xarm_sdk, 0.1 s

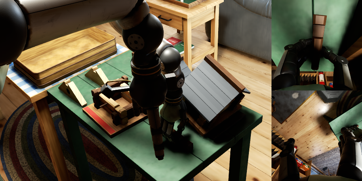R 466 -304 1160, 0 0 -100, 0 100 0, 126, tips 0 -75 145, 23 74 147, 0 74 147, -23 74 147. L 591 27 827, 0 0 -100, 89 45 0, 21, tips 0 20 144, 23 -19 147, 0 -19 146, -23 -19 146. Base. Camera 385 -899 1680, 8 82 -57, 98 -16 -10
right.set_servo_cartesian([466.3, -304.2, 1160.4, 179.8, 0.0, 180.0])
right.set_gripper_position(850)
right.move_thumb(0.0, -75.3, 145.1)
right.move_index(23.0, 73.7, 146.7)
right.move_middle(0.0, 73.6, 146.7)
right.move_ring(-23.0, 73.6, 146.7)
left.set_servo_cartesian([591.3, 27.0, 826.8, 179.9, -0.3, 116.9])
left.set_gripper_position(143)
left.move_thumb(0.0, 19.6, 144.3)
left.move_index(23.0, -19.0, 146.7)
left.move_middle(0.0, -19.3, 146.2)
left.move_ring(-23.0, -19.4, 146.2)
base.move(0.0, 0.0, 0.0)

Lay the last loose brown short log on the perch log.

left.set_servo_cartesian([591.2, 27.1, 828.8, 180.0, -0.3, 116.9])
left.set_gripper_position(42)
left.move_thumb(0.0, 5.9, 138.8)
left.move_index(23.0, -10.1, 143.8)
left.move_middle(0.0, -11.4, 144.3)
left.move_ring(-23.0, -11.5, 144.4)
base.move(0.1, 0.0, 0.0)
